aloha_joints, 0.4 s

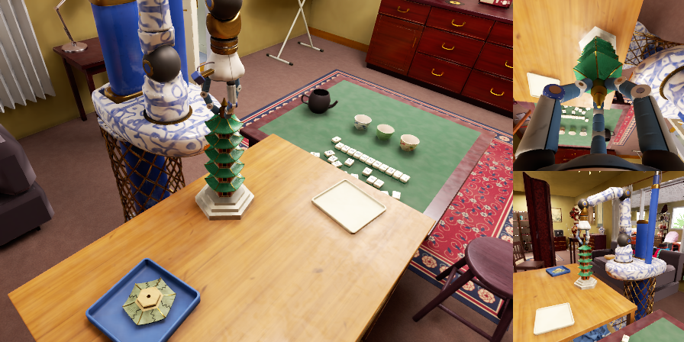R joints -3 -4 -11 116 -1 68 -166, 383 -45 322, 0 0 -100, -93 37 0, 22, tips 0 -19 147, 17 10 147, -16 9 147. Torso joints 583. Base. Camera 930 -557 757, -49 59 -64, 73 68 5
[-0.057, -0.070, -0.189, 2.026, -0.012, 1.186, -2.894, 0.15, 0.000, -0.019, 0.147, 0.017, 0.010, 0.147, -0.016, 0.009, 0.147, 0.583, 0.000, 0.000, 0.000]

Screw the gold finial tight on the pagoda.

[-0.045, -0.070, -0.178, 2.027, -0.011, 1.185, -2.622, 0.03, 0.000, -0.013, 0.144, 0.007, 0.005, 0.142, -0.009, 0.005, 0.143, 0.583, 0.000, 0.000, 0.000]
